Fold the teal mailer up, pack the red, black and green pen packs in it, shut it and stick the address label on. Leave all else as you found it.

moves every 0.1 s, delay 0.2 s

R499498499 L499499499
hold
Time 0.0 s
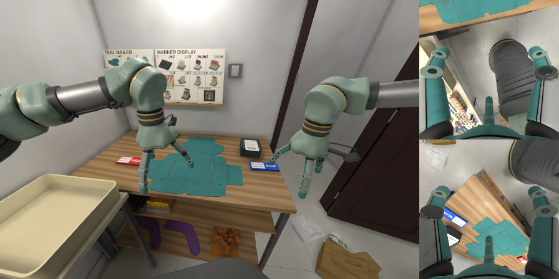C530 R570580331500600500402500479142t500418647i571541647m429541647e618508281 L466571327500600500598500521142t500582647i571459647m429459647e406526293 E488530

hold
hold
hold
R500499498
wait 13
R499496499 L499496498
R499490499e498491503 L499490498e501492501
R499483499e498484503 L499483498e501485501
R499480499e499481503 L500481499e501483501
R499487498e499487503 L499488498e501489501
hold
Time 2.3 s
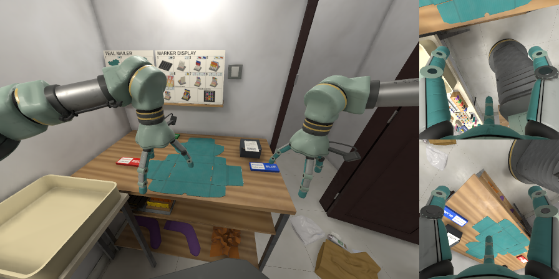C530 R570580331500600500402500479142t500418647i571541647m429541647e618507280 L466571327500600500598500521142t500582647i571459647m429459647e406525292 E488530

L499499499
hold
hold
hold
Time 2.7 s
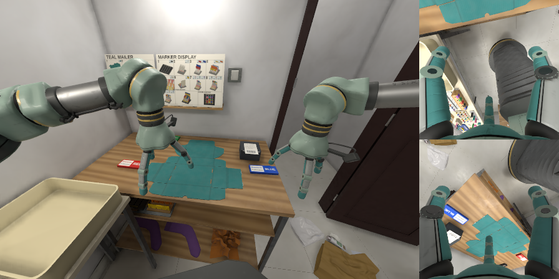C530 R570581331500600500402500479142t500418647i571541647m429541647e618508281 L466571327500600500598500521142t500582647i571459647m429459647e406526293 E488530

B501500499
B508503494
B520506486
B532510477
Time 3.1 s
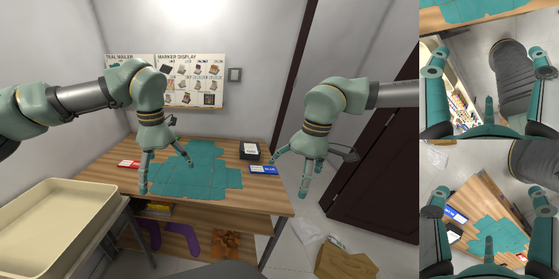C530 R570580331500600500402500479142t500418647i571541647m429541647e618508281 L466571327500600500598500521142t500582647i571459647m429459647e406526293 E488530

B540512471
B544513468
B543513468
B537511472
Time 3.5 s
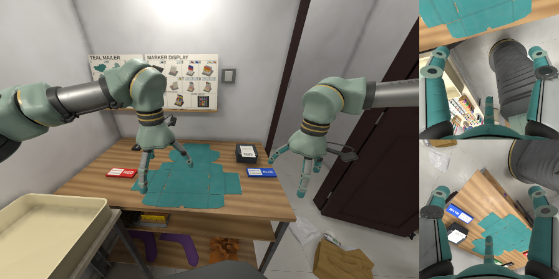C530 R570580332500600500402500479142t500418647i571541647m429541647e618508281 L466571328500600500598500521142t500582647i571459647m429459647e407526290 E488530

B527508480
B514504490
hold
hold
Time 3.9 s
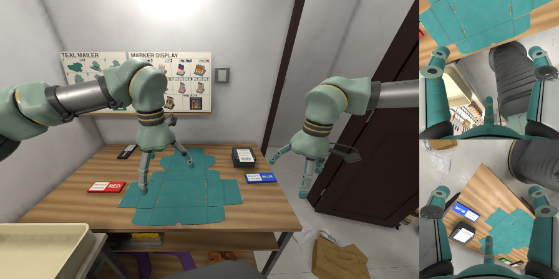C531 R571580330500600499402500479142t500418647i571541647m429541647e619508278 L467571326500600499598500521142t500582647i571459647m429459647e407525290 E488530

hold
hold
hold
hold
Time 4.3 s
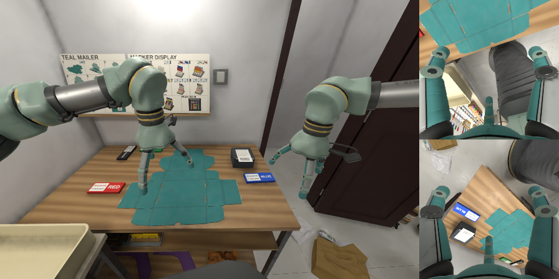C530 R570580331500600500402500479142t500418647i571541647m429541647e618508281 L466571327500600500598500521142t500582647i571459647m429459647e406526294 E488530

hold
hold
hold
hold
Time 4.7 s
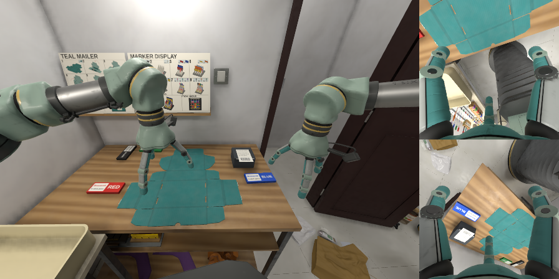C530 R570580331500600500402500479142t500418647i571541647m429541647e618508280 L466571327500600500598500521142t500582647i571459647m429459647e407526292 E488530

hold
L497518494502502499500t500495500i495503500m505503500
L496538488504504498500t500488500i489506500m511506500
L495551484506506497500t500488500i490506500m510506500
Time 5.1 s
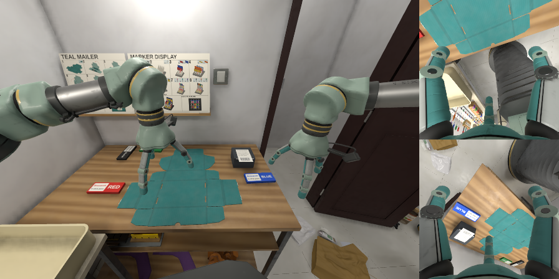C530 R570580331500600500402500479142t500418647i571541647m429541647e618508281 L466571327500600500598500521142t500582647i571459647m429459647e406526293 E488530

L495551484506506497500t500490500i491505500m509505500
L495551485506506497500t500494500i491506500m509506500
L496551485506506497500t500495500i490506500m510506500
L496552485506506497500t500495500i490506500m510506500
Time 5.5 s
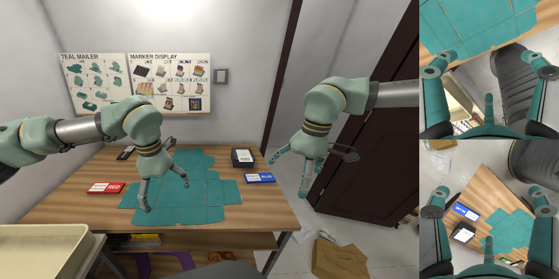C530 R570580331500600500402500479142t500418647i571541647m429541647e618508281 L465590322503600507599496514120t500568647i559466647m441466647e399538293 E488530

L495551484505506497500t500494500i490505500m510505500e484543493
L495551484505506497500t500493500i490505500m510505500
L495551485506507497500t500492500i490506500m510506500
L495552485506507497500t500491500i490506497m510506497
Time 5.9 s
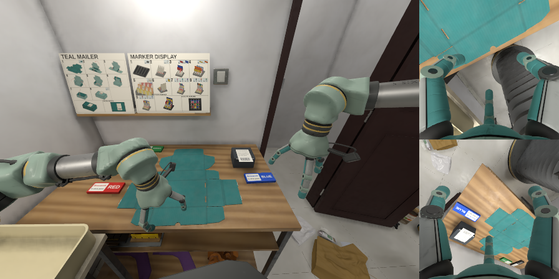C530 R570580331500600500402500479142t500418647i571541647m429541647e618508281 L464610317508599514599491506098t500562647i547473647m453473647e392553291 E488530

L495548486506506498500t500491499i490506492m510506492
L497532489t500491500i490506489m510506489
L498514494502502499500t500491499i493504491m507504491
Lt500488493i496502494m504502494
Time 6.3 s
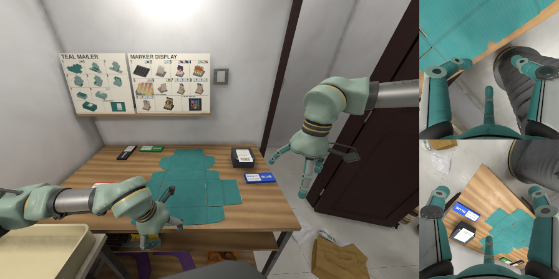C530 R570580331500600500402500479142t500418647i571541647m429541647e618508281 L462629312512597520599488497071t500551647i534480642m466480642e387568286 E488530

Lt500488490i497501496m503501496
Lt500489487
Lt500490495i494504496m506504496
Lt500501501i500500499m500500499
